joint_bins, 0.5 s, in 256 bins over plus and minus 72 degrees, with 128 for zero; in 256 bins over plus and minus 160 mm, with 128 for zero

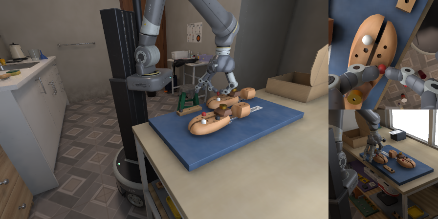R joints 8 13 -8 122 -12 53 173, 477 -114 82, 0 0 -100, -91 41 0, 8, tips 0 -19 158, 30 101 173, 0 13 160, -30 100 174. Torso joints 652. Base. Camera 497 -854 343, -34 83 -43, 93 36 -5

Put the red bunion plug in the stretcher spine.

128 129 128 129 129 126 128 0 128 128 128 128 128 128 128 128 128 128 128 128 128 128 128 128
